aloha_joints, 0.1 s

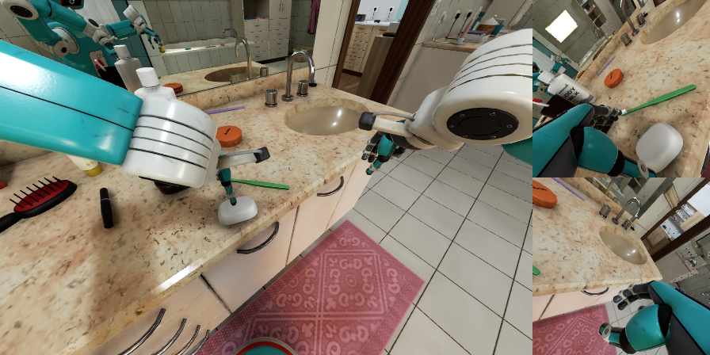R joints 109 54 -79 118 -108 87 -104, 383 -132 956, 2 14 -99, 98 -19 -1, 24, tips 10 14 82, 16 48 83, 4 47 83, -7 27 44, -14 25 39. L joints -27 143 46 135 76 -63 123, 339 100 923, 8 -18 -98, -90 -43 0, 63, tips 10 8 81, 14 -69 82, 3 -70 83, -8 -70 80, -19 -69 68. Torso joints 254. Camera 138 10 1146, 70 9 -70, 13 -99 0
[-0.467, 2.497, 0.795, 2.352, 1.326, -1.101, 2.152, 1.00, 0.010, 0.008, 0.081, 0.014, -0.069, 0.082, 0.003, -0.070, 0.083, -0.008, -0.070, 0.080, -0.019, -0.069, 0.068, 1.903, 0.946, -1.381, 2.053, -1.893, 1.526, -1.814, 0.38, 0.010, 0.014, 0.082, 0.016, 0.048, 0.083, 0.004, 0.047, 0.083, -0.007, 0.027, 0.044, -0.014, 0.025, 0.039, 0.254]

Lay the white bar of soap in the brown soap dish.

[-0.620, 2.508, 0.847, 2.349, 1.204, -1.161, 2.250, 1.00, 0.010, 0.008, 0.081, 0.014, -0.069, 0.082, 0.003, -0.070, 0.083, -0.008, -0.070, 0.080, -0.019, -0.069, 0.068, 1.905, 0.947, -1.380, 2.053, -1.891, 1.528, -1.814, 0.38, 0.010, 0.014, 0.082, 0.016, 0.049, 0.082, 0.004, 0.047, 0.083, -0.007, 0.027, 0.044, -0.014, 0.026, 0.039, 0.254]
